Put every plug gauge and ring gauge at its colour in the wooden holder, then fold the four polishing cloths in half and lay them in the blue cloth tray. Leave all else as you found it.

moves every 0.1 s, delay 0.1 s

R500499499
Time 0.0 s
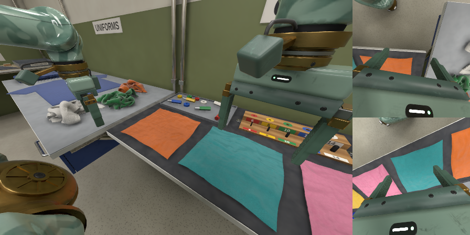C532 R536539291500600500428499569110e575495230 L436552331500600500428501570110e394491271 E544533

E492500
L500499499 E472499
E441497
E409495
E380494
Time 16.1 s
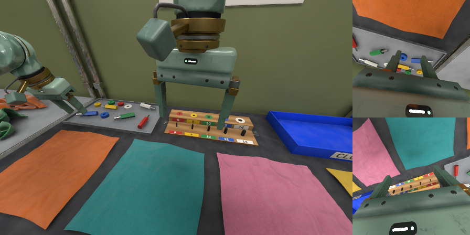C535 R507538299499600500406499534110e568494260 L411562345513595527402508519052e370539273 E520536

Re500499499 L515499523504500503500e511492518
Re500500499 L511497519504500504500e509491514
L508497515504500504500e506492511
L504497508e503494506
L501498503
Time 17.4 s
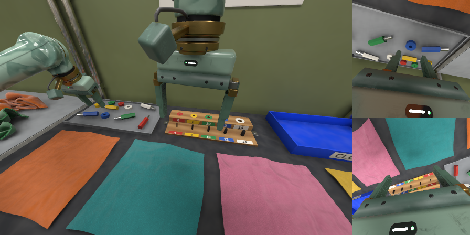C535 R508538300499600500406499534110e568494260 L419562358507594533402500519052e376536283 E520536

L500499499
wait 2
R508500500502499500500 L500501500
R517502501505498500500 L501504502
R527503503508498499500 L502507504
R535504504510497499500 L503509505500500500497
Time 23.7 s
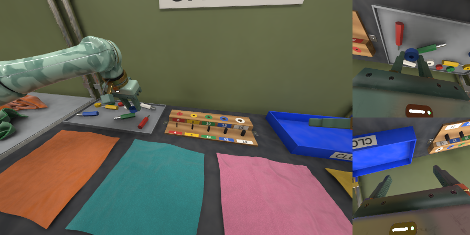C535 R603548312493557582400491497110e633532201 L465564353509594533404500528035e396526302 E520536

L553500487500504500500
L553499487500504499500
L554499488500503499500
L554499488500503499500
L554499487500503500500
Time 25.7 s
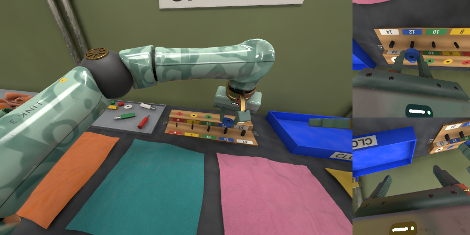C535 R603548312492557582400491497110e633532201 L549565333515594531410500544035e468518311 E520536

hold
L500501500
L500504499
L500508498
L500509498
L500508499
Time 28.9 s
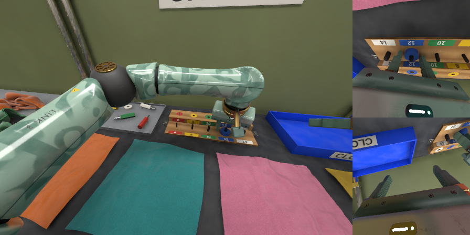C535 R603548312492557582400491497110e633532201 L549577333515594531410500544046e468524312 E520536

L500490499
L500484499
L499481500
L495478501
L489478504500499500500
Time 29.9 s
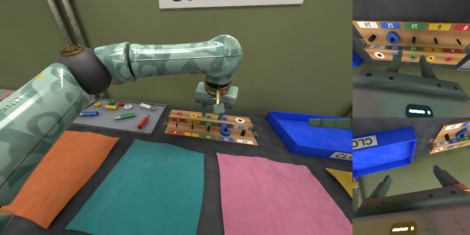C535 R603548312492557582400491497110e633532201 L532564340514594532408500540046e455517314 E520536

L448500522500496500500
L449500521500496500500
L449500521499496501500
L449500521499496501500
L448500521500496501503
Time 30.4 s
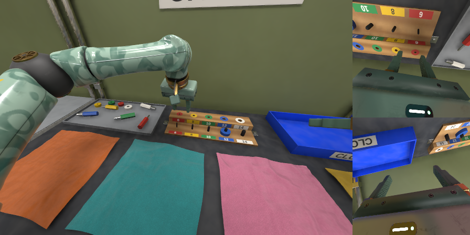C535 R603548312492557582400491497110e633532201 L505564353511594532406500533046e431520315 E520536

L449500521500496500500
L450499521500495500500
L449499522500495500500
L449500521500496501500
L450500521500496501500
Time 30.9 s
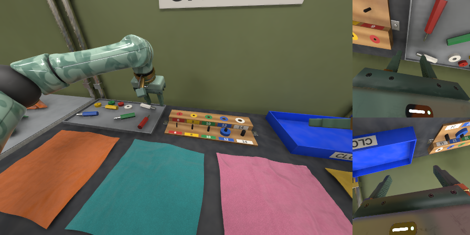C535 R603548312492557582400491497110e633532201 L477564364509594533403501525049e411524311 E520536

L451500521500496500500
L455501519500497500500
L460503516501497500500
L465506514
L470508512
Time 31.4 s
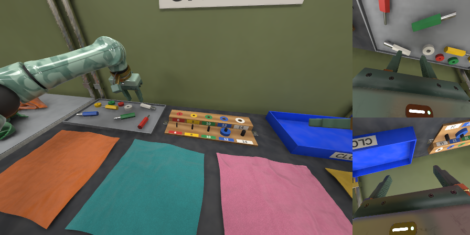C535 R603548312492557582400491497110e633532201 L451566376507594534402501520049e399530305 E520536

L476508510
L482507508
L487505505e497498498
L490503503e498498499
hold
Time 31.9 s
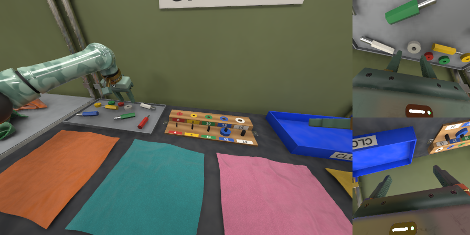C535 R603548312492557582400491497110e633532201 L442569380507594534402500520049e396531303 E520536

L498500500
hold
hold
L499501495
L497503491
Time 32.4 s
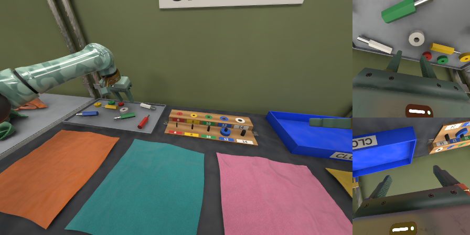C535 R603548312492557582400491497110e633532201 L441569380507594534402500519049e396532303 E520536

L495506486
L494508484
L495511488
L498513493
L499512497
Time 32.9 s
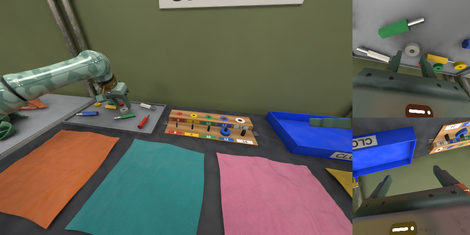C535 R603548312492557582400491497110e633532201 L439574374507594534402500519049e390534299 E520536

L500508499
L500504499
hold
hold
L499499500500500501460
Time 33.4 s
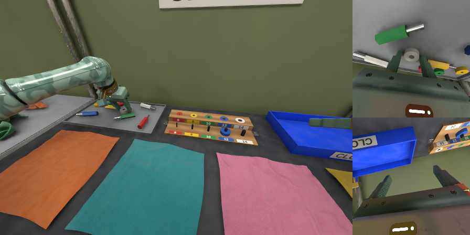C535 R603548312492557582400491497110e633532201 L439577373507594534402500519049e389535298 E520536

L499499500500500501460
L500499500500500500460
hold
hold
L500499499
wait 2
L500494499
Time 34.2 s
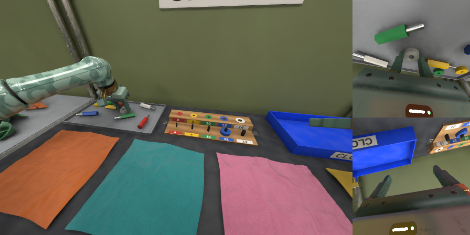C535 R603548312492557582400491497110e633532201 L439577373507594534402500519037e389535299 E520536

L500489499
L500483499
L501479499
L507477497
L516479494500501500500
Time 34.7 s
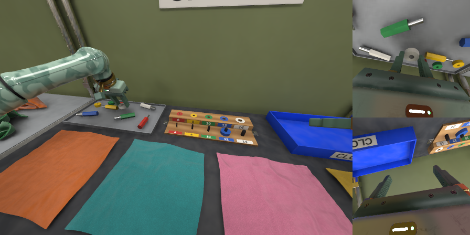C535 R603548312492557582400491497110e633532201 L440569373507594534402500519037e391532299 E520536

L530485490500503500500
L542492486500504500500
L550496482500504500500
L553498481500505500500e522489513
L553499481500505500500e526488514
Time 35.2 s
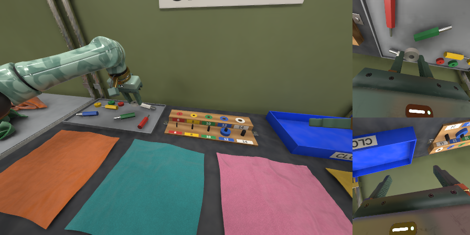C535 R603548312492557582400491497110e633532201 L460565366508594533403500525037e397529304 E520536

L553498481500505499500e528490514
L553499481500505499500e531491514
L553499481500505500500
L553498481500505500500
L553498481500505499500
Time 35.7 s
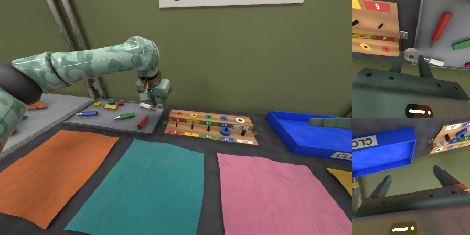C535 R603547312493557582400491497110e633532200 L489564356511594532406499534037e413523311 E520536

L552498481500505499500
L552499482500505500500
L553499481500505500500
L553498481500505499500
L553498481500505499500
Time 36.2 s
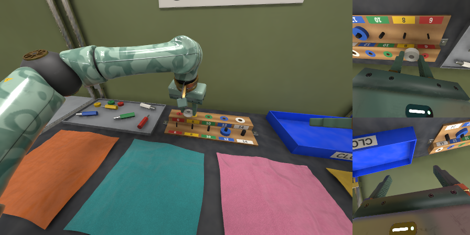C535 R603547312493557582400491497110e633532200 L520564345514594530410500543037e441519315 E520536

L552498482501505499500
L552499482501505499500
L550499482500504499500
L544500484500503500500
L539502487501503500500
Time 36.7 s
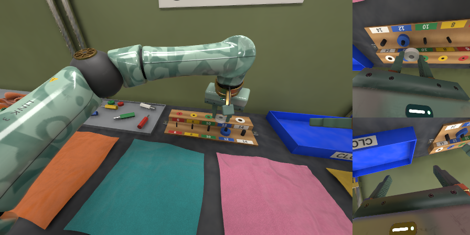C535 R603547312493557582400491497110e633532200 L548564335516594529413500550037e466518311 E520536

L533504489501502499500
L528505491
L521505493
L516504494
L512502495
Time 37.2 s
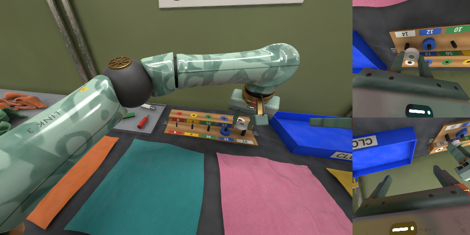C535 R603547312492557582400491497110e633532201 L561567331517594529414500551037e478521307 E520536

L508501497
L504500498
hold
hold
L499500500
L500502500
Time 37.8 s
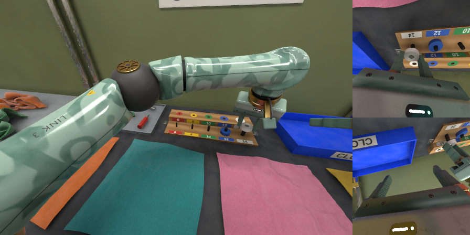C535 R603547312492557582400491497110e633532200 L564568330518594529414500551037e482522305 E520536

L500504499
L499505499
L499506500
L499508500
L500508500
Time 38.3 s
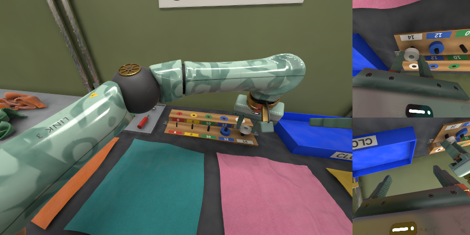C535 R603547312492557582400491497110e633532200 L564571330518594529414500551037e482523305 E520536

L500508499
L499507499
L499506499
L500504499
L500502499
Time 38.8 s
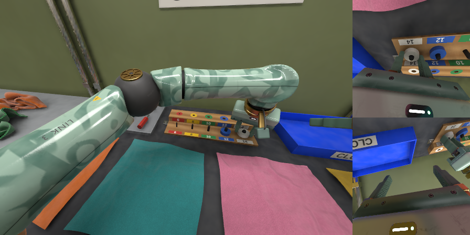C535 R603547312492557582400491497110e633532200 L564576330518594529414500551037e482526306 E520536

hold
hold
hold
L499499499500500500510
L499499499500500500509
hold
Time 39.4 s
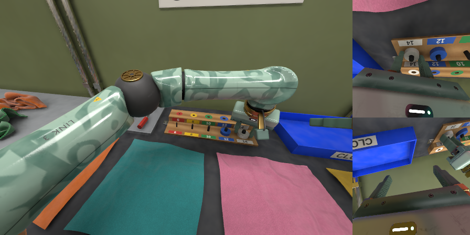C535 R603547312492557582400491497110e633532200 L564576330518594529414500551046e482526306 E520536

L500499500
hold
hold
hold
L500495499
L500491499
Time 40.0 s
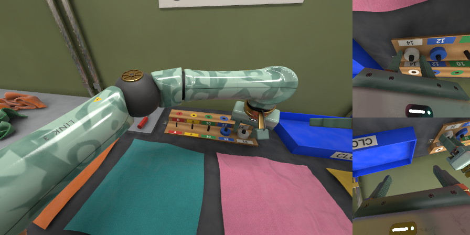C535 R603547312492557582400491497110e633532200 L564576330518594529414500551046e482526306 E520536

L499485500
L498481500
L495478501
L490477504
L479483508500498500500
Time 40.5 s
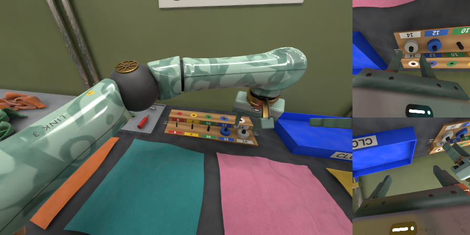C535 R603547312492557582400491497110e633532201 L563567330518594529414500551046e481522305 E520536

L468490513500497500500
L458495518500496500500
L452498520500496500500
L449500521500496500500e454495513
L449500521499496501500e454496509
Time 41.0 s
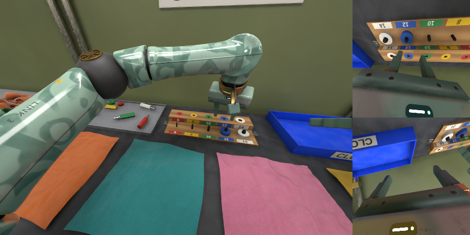C535 R603547312492557582400491497110e633532200 L540563340516594531411500545046e459518313 E520536

L449499521499496501500e456500507
L449500521500495500500
L449500521500495500500
L450500520500496501497
L451500521500496501500
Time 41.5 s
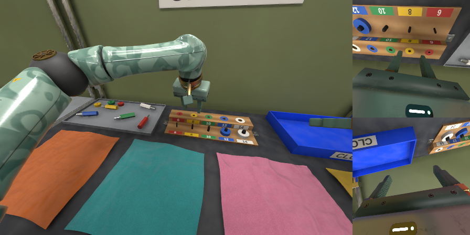C535 R603548312492557582400491497110e633532201 L513563352514594532408500538043e435520316 E520536

L450500521500496500500
L450500520500496500500
L449499521500495501500
L450499521500495501500
L450500521500496500500
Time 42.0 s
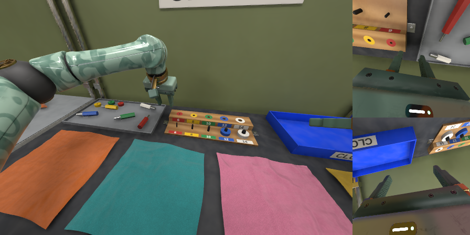C535 R603548312492557582400491497110e633532201 L489564363511594533405500531043e419523313 E520536

L450500521500496500500
L450499521500495500500
L450499520500495501500
L450500520500496501500
L455500519500497500500
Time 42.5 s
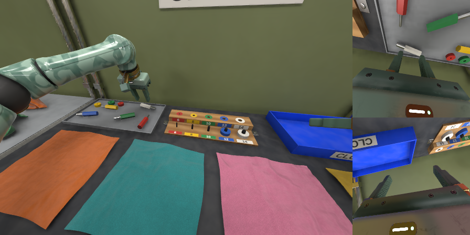C535 R603548312492557582400491497110e633532201 L462564374508594533403500524043e405527308 E520536

L458501518500497500500
L462503515500497500500
L465505514
L469506513
L472507511501499501500
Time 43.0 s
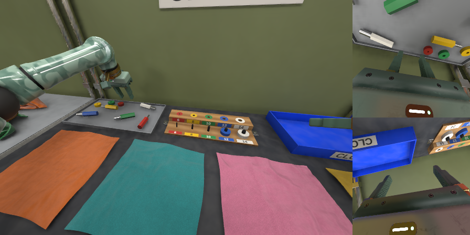C535 R603548312492557582400491497110e633532201 L440566384507594533402501520043e399531305 E520536

L477507509
L481505507
L486504505
L491502504e500498500
L495500502
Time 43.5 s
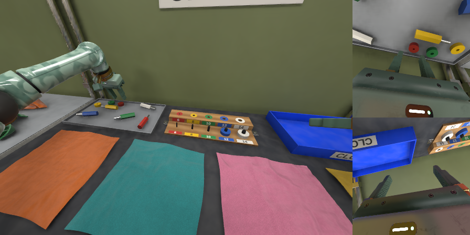C535 R603548312492557582400491497110e633532201 L430569388506594533402500519043e397533305 E520536

hold
hold
hold
L500503499
L500506499
L500509500
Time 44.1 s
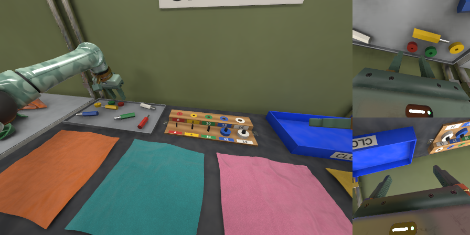C535 R603548312492557582400491497110e633532201 L429570388506594534402500519043e397533304 E520536

L500510500
L500510499
L500511499
L500509500
L500505500
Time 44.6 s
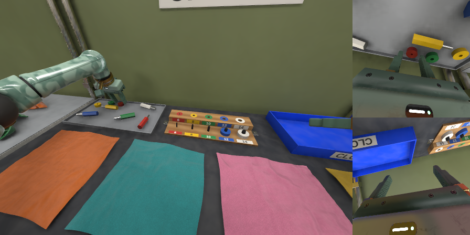C535 R603548312492557582400491497110e633532201 L429576388506594533402500519043e396536304 E520536

L500502499
hold
hold
L500499500500500500460
L500499499500500500460
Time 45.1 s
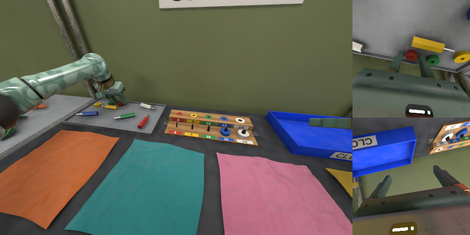C535 R603548312492557582400491497110e633532201 L429578388506594534402500519043e396536304 E520536

L500499499500500500471
hold
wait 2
L500494500
L500489500
L500483499
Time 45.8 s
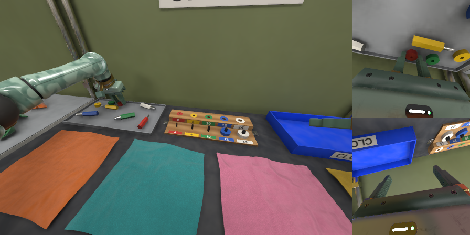C535 R603548312492557582400491497110e633532200 L429576389506594533402500519029e396536304 E520536

L500480498
L506478495
L514478491500501500500
L526484484
L537492476500502500500
